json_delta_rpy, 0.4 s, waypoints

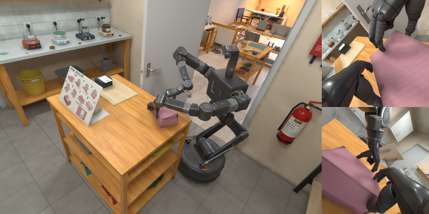R 496 -71 951, 28 -18 -94, 96 0 28, 65, tips 13 6 124, 24 86 125, 7 86 125, -10 41 66, -21 39 60. L 613 -15 902, 0 0 -100, -8 100 0, 90, tips 15 6 124, 23 -99 125, 6 -99 125, -10 -40 66, -21 -39 60. Base. Camera 1031 1009 1807, -33 -73 -60, -94 33 11

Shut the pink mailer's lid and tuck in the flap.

{"right": {"position": {"x": -1.2, "y": 2.6, "z": -2.0}, "rotation": {"roll": -0.5, "pitch": 2.8, "yaw": -0.2}, "grip": 0.50, "thumb": {"thumb_x": 4.9, "thumb_y": 13.4, "thumb_z": 0.0}, "index": {"index_x": 0.0, "index_y": 0.8, "index_z": 0.0}, "middle": {"middle_x": 0.0, "middle_y": 0.2, "middle_z": 0.0}, "ring": {"ring_x": -0.1, "ring_y": 0.1, "ring_z": -0.7}, "little": {"little_x": 0.5, "little_y": 0.0, "little_z": -1.0}}, "left": {"position": {"x": -1.5, "y": -1.4, "z": -0.2}, "rotation": {"roll": 0.2, "pitch": -0.1, "yaw": -0.4}, "grip": 0.93, "thumb": {"thumb_x": 0.3, "thumb_y": -0.1, "thumb_z": 0.0}, "index": {"index_x": 3.9, "index_y": -0.5, "index_z": -0.9}, "middle": {"middle_x": 0.0, "middle_y": -0.2, "middle_z": 0.0}, "ring": {"ring_x": 0.0, "ring_y": -0.1, "ring_z": 0.0}, "little": {"little_x": 0.2, "little_y": 0.1, "little_z": 0.0}}, "base": {"forward": 0.1, "left": 0.1, "turn_left": -0.1}}
